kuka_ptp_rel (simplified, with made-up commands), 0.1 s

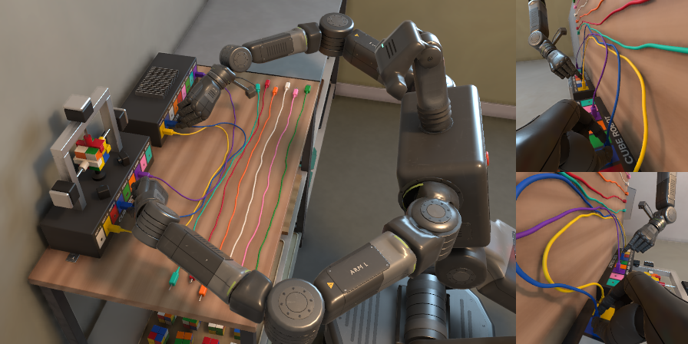R joints 115 38 -94 80 118 -32 -92, 728 -88 48, 78 17 -60, -22 98 -1, 0, tips 16 40 122, 16 60 126, 7 45 64, -10 43 57, -22 42 52. L joints 108 51 -83 76 127 -45 -111, 728 225 48, 79 -16 -59, 20 98 -1, 0, tips 16 -38 123, 16 -59 125, 7 -45 64, -10 -42 57, -22 -41 52. Torso joints 92. Base. Camera 275 922 930, 16 -69 -70, -97 -23 0

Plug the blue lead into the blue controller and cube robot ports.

R: PTP_REL {A1 2.99, A2 -0.50, A3 -3.76, A4 1.42, A5 -2.05, A6 2.29, A7 6.22}
R: GRIP(7.4)
R: SET_thumb({thumb_x -0.2, thumb_y -3.8, thumb_z 0.4})
R: SET_index({index_x 0.1, index_y 3.7, index_z 0.9})
R: SET_middle({middle_x 0.0, middle_y 2.1, middle_z 0.4})
R: SET_ring({ring_x 0.0, ring_y 0.8, ring_z -2.1})
R: SET_little({little_x 0.0, little_y 1.0, little_z -0.5})
L: PTP_REL {A1 1.18, A2 0.44, A3 -1.24, A4 1.83, A5 -1.76, A6 1.67, A7 3.50}
L: GRIP(7.2)
L: SET_thumb({thumb_x 0.3, thumb_y 3.9, thumb_z 0.2})
L: SET_index({index_x -0.6, index_y -3.5, index_z -0.2})
L: SET_middle({middle_x 0.0, middle_y -2.1, middle_z 0.5})
L: SET_ring({ring_x -0.5, ring_y -0.9, ring_z -1.1})
SET_torso({t1 -1.0})
SET_base({forward 0.4, left 0.0, turn_left 0.00})
